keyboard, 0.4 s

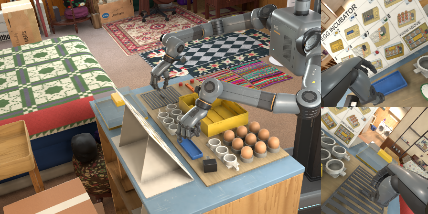R -71 854 1625, 0 100 0, -92 0 -40, 17, tips 17 30 123, 25 63 124, 6 64 124, -13 40 66. L 42 851 1175, 0 100 0, 85 0 53, 39, tips 17 -9 124, 27 -84 125, 6 -44 75, -13 -40 67. Base. Camera 1704, -4 51 86, 100 9 0

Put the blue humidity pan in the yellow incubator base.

R> a1 f1 z4 thumb 0 2 -1 L> s1 x1
